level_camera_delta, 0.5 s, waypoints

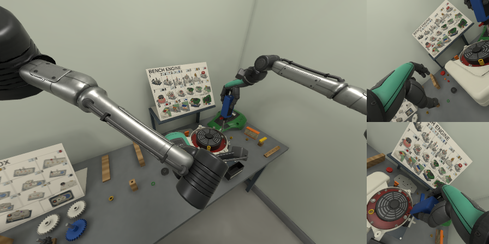R 218 280 533, 0 100 0, -51 1 86, 34, tips 21 21 124, 19 72 125, 4 70 125, -11 67 121, -28 66 109. L -22 318 254, -16 94 31, 32 34 -88, 69, tips 15 -5 124, 24 -89 126, 6 -89 125, -10 -40 66, -21 -39 60. Base. Head 0 35. Camera 702, 0 59 80, 100 0 0

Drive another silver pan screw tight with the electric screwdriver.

R427471521501532498485t495547478i501469489m501485494r500494498l500500500 L500500500500500500501t500500500i500500500m500500500r500499500l500500500 B500500500 E500500
